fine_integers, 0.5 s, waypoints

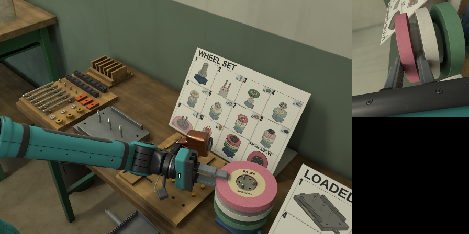R 369 -457 971, 11 -99 0, 0 0 -100, 25. Base. Camera -211 -608 1644, 70 34 -62, 44 -90 0
36907,-45652,97104,-1198,21641,-21674,2495,0,0,0

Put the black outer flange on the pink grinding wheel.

36512,-42207,97299,-1193,21747,-21564,2435,13,17,0
